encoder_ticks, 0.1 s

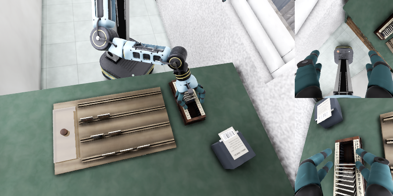R joints 27 44 -19 91 30 -67 155, 626 -392 85, 64 -13 -75, -60 -70 -39, 56, tips 19 -36 131, 19 36 131, -19 37 131, -19 -37 131. L joints 120 6 -99 65 -61 98 -32, 494 -4 335, 0 0 -100, 0 -100 0, 112, tips 19 66 131, 19 -66 131, -19 -66 131, -19 66 131. Torso joints 678. Base. Camera 556 -771 759, -14 38 -92, 84 54 10
2354,2547,1828,3086,2391,1289,3806,56,19,-36,131,19,36,131,-19,37,131,-19,-37,131,3413,2118,917,2782,1359,3159,1683,112,19,66,131,19,-66,131,-19,-66,131,-19,66,131,678,0,0,2048

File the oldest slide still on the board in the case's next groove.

2355,2546,1828,3084,2391,1289,3805,56,19,-36,131,19,37,131,-19,36,131,-19,-37,130,3413,2118,917,2782,1359,3159,1683,112,19,66,131,19,-66,131,-19,-66,131,-19,66,131,678,0,0,2048
